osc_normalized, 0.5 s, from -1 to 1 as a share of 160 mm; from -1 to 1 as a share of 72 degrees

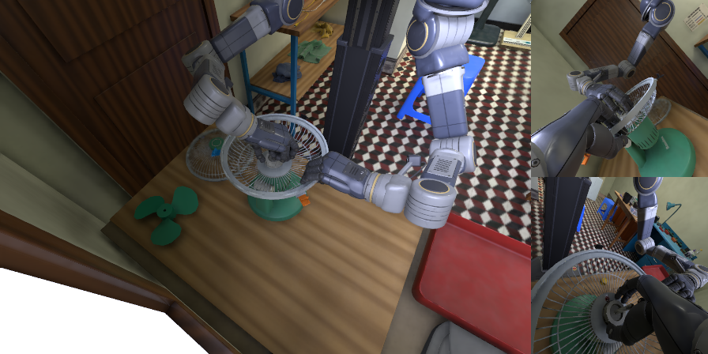R 465 1 201, -1 1 -100, -67 75 1, 45, tips 15 16 124, 24 77 125, 6 77 125, -10 40 66, -21 39 60. L 466 115 200, 4 -62 -78, 4 78 -62, 0, tips 15 -37 124, 21 -49 124, 5 -50 124, -13 -52 122, -28 -64 109. Base. Camera 788 240 686, -44 -38 -82, -56 82 -8

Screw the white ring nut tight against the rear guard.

[0.001, -0.001, -0.003, 0.001, 0.001, -0.012, 0.54, 0.013, 0.107, -0.033, -0.010, -0.038, -0.015, 0.000, -0.039, -0.016, 0.000, 0.000, -0.033, 0.008, 0.005, -0.026, -0.001, -0.003, 0.001, 0.000, 0.000, 0.000, 1.00, 0.000, 0.000, 0.000, 0.000, 0.000, 0.000, 0.000, 0.000, 0.000, 0.000, 0.000, 0.000, 0.000, 0.000, 0.000, 0.000, 0.000, 0.000]
